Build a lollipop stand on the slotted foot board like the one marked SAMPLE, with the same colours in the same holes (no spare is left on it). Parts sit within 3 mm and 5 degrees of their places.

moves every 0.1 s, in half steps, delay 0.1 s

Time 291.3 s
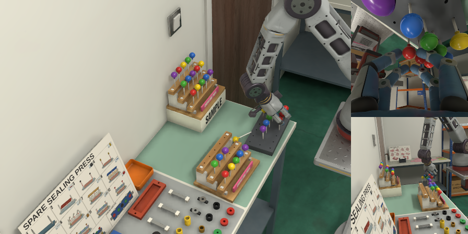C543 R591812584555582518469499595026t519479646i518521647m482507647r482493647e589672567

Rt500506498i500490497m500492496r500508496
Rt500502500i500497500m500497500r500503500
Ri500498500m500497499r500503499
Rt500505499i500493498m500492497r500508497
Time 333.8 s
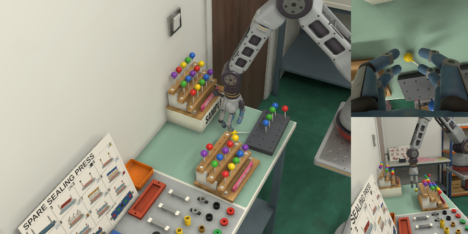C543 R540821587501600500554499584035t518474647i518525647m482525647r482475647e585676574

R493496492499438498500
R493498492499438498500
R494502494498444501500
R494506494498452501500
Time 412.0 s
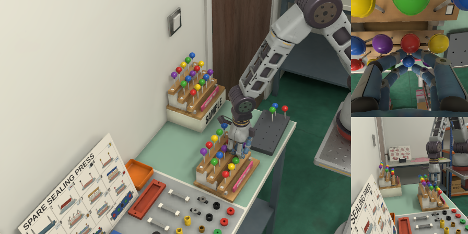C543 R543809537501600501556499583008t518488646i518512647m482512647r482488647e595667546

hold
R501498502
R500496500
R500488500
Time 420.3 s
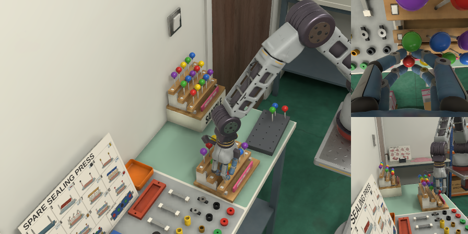C543 R528809513500600500557500582008t518488646i518512647m482512647r482488647e587675533

R502500506
R504500505
hold
hold
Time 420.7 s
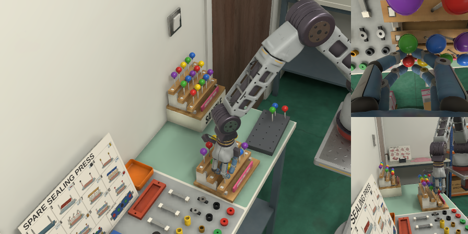C543 R528809515500600500557500582008t518488646i518512647m482512647r482488647e588675534

R500496500
R499488498
R499480498
R497476499
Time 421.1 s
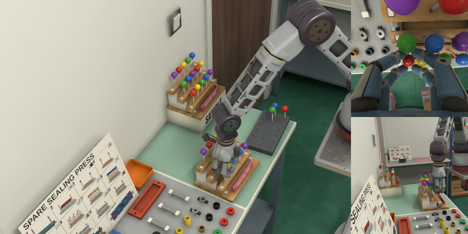C543 R528806514500600500557500582008t518488646i518512647m482512647r482488647e589674534

R498476501
R500470500
R500464500
R501458502
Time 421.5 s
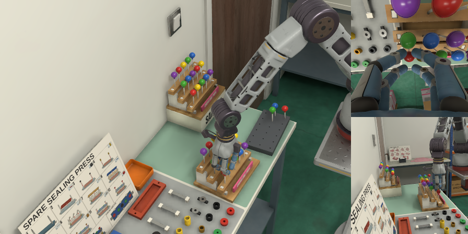C543 R528801514500600500557500582008t518488646i518512647m482512647r482488647e592671535

R502458506t500498500i500502500m500502500r500498500
R506456511498498501500t500495500i500505500m500505500r500495500
R510458516t500492500i500509500m500509500r500491500
R514456523t500490500i500511500m500511500r500489500
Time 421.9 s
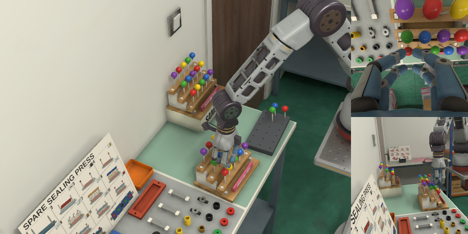C543 R529793516500600499556501583013t518485646i518514647m482514647r482486647e597667538

R515456526501500497500t500489500i500512500m500512500r500488500
R517454530t500489500i500512500m500512500r500488500
R516454528t500489500i500512500m500512500r500488500
R516456528t500489500i500512500m500512500r500488500
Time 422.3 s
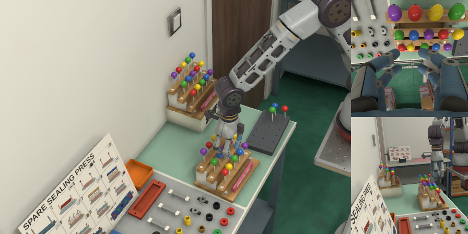C543 R532784521501600500556500583040t518472647i518528647m482528647r482472647e604662542

R515460526t500492500
R514464523
R513468521
R510472518
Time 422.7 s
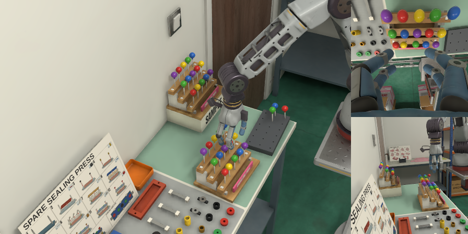C543 R535776526501600500556500583059t518462647i518537647m482537647r482463647e610658545

R508476516
R506482511
R505486509500502500500
hold
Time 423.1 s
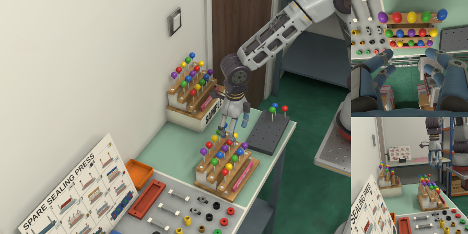C543 R537772529501600500556500583060t518462647i518538647m482538647r482462647e614657546

hold
R500500500
hold
hold
R498506507t500504500i500496500m500496500r500504500
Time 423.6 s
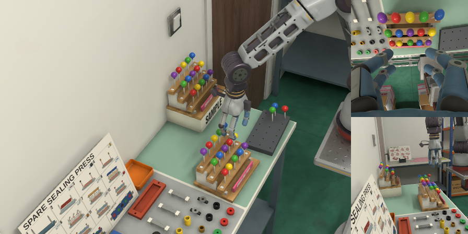C543 R537771529501600500557500582060t518462647i518538647m482538647r482462647e614656547

R497510516t500507500i500493500m500493500r500507500
R495516527t500510500i500490500m500490500r500510500
R494518532t500511500i500489500m500489500r500511500
R492522539t500511500i500488500m500488500r500512500
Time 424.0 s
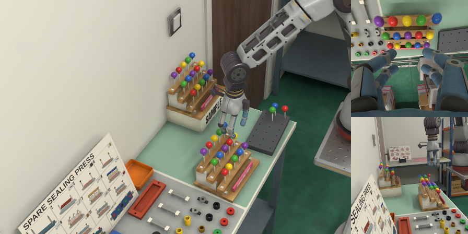C543 R536774534501600499557500582041t518472647i518529647m482529647r482471647e612657548

R492524543t500511500i500488500m500488500r500512500
R490526546t500511500i500488500m500488500r500512500
R490526546t500502499i500497499m500497499r500504499
R490524546500500500500t500506498i500491497m500491497r500509497
